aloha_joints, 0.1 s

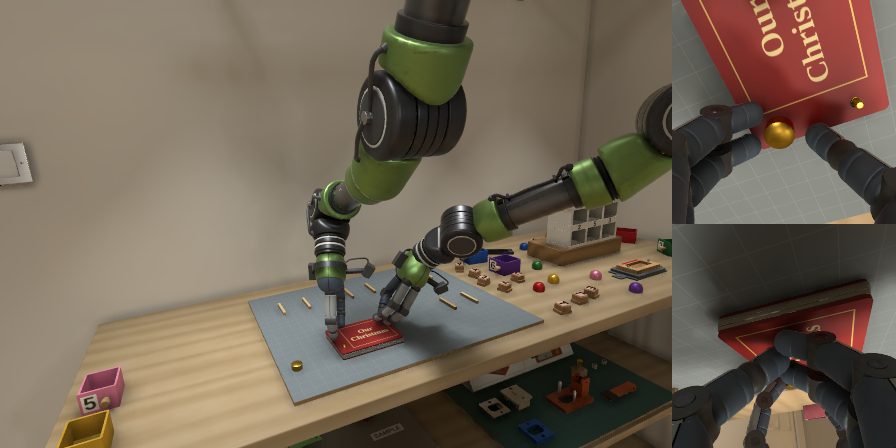R joints -38 9 56 -32 -17 -89, 476 141 42, 8 61 -79, -98 20 5, 0, tips 0 -5 144, 12 3 144, -12 4 146. L joints -1 20 48 -17 -104 -24, 490 241 40, 1 0 -100, -89 45 -1, 27, tips 0 23 146, 12 -22 147, -12 -22 146. Torso joints 824. Base. Camera -150 474 415, 90 -35 -24, -38 -92 -7
[-0.026, 0.353, 0.837, -0.290, -1.816, -0.423, 0.22, 0.000, 0.023, 0.146, 0.012, -0.022, 0.147, -0.012, -0.022, 0.146, -0.661, 0.154, 0.977, -0.559, -0.299, -1.550, 0.00, 0.000, -0.005, 0.144, 0.012, 0.003, 0.144, -0.012, 0.004, 0.146, 0.824, 0.000, 0.000, 0.000]

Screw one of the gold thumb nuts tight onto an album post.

[0.056, 0.386, 0.787, 0.046, -1.865, 0.074, 0.22, 0.000, 0.023, 0.146, 0.012, -0.022, 0.147, -0.012, -0.022, 0.147, -0.661, 0.154, 0.969, -0.567, -0.297, -1.543, 0.00, 0.000, -0.004, 0.144, 0.012, 0.005, 0.145, -0.012, 0.004, 0.146, 0.824, 0.000, 0.000, 0.000]
